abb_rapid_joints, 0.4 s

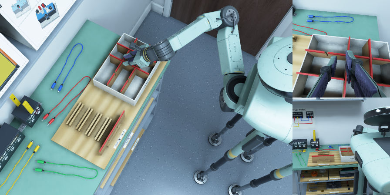R joints 64 106 -67 125 -98 81 63, 730 26 158, 62 4 -78, 6 -100 0, 20. Torso joints 599. Base. Camera 414 674 1489, 11 -36 -93, -91 -41 5
MoveAbsJ [63.9,105.7,-66.7,124.7,-97.7,80.9,62.6], vmax, fine, tool0;
g_MoveTo 20.0;
Set_torso [598.9];
Set_base [0.0,0.0,0.0];

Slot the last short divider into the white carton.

MoveAbsJ [59.0,103.5,-64.7,124.4,-93.2,76.9,49.8], vmax, fine, tool0;
Set_base [-0.1,0.2,0.0];
